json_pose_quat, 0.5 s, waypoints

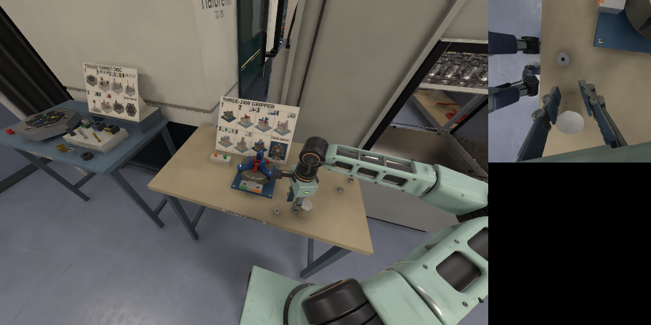R 368 73 72, 0 0 -100, 93 37 0, 38. Base. Head 17 47. Camera -4 159 660, 66 20 -73, 30 -95 0
{"arm": {"position": [0.368, 0.073, 0.072], "rotation": [0.001, -0.561, -0.828, 0.001], "gripper": 0.038}, "base": [0.000, 0.000, 0.000], "head": [0.302, 0.814]}

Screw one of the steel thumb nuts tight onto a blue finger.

{"arm": {"position": [0.352, 0.112, 0.050], "rotation": [0.003, -0.566, -0.825, -0.001], "gripper": 0.044}}
